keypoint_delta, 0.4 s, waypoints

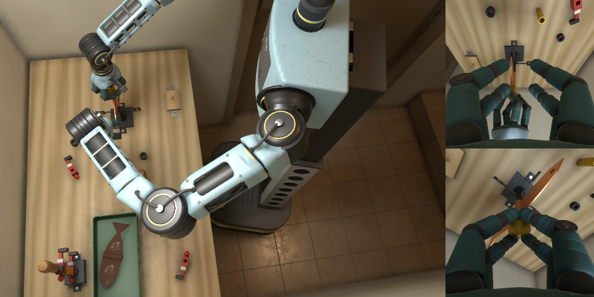R -271 1098 603, -1 100 0, -66 -1 -75, 0, tips 19 -8 129, 19 7 130, -19 9 130, -19 -9 130. L -267 1042 438, -5 94 34, -99 0 -15, 24, tips 19 20 131, 19 -20 131, -19 -20 131, -19 20 131. Base. Camera 1300, 7 93 36, 100 -8 0

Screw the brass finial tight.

R500500500514500518489500485t500490502i500513502m500509501r500491501 L500500500496500500505500501t500500499i500500500m500500500r500501499 B500500500
